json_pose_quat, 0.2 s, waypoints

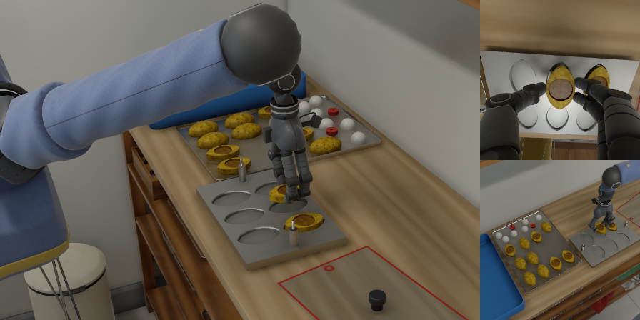R 625 -308 68, 1 0 -100, -15 -99 0, 48, tips 0 -36 176, 15 34 178, -15 35 178. Base. Camera -160 -1623 958, 40 79 -47, 87 -48 -6
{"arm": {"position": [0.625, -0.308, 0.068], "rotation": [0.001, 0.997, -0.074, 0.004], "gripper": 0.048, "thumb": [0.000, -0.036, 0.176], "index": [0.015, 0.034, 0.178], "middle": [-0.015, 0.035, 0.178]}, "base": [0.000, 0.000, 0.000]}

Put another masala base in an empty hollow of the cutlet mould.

{"arm": {"position": [0.625, -0.307, 0.065], "rotation": [0.000, 0.997, -0.079, 0.003], "gripper": 0.034, "thumb": [0.000, -0.031, 0.175], "index": [0.015, 0.031, 0.178], "middle": [-0.015, 0.032, 0.177]}}
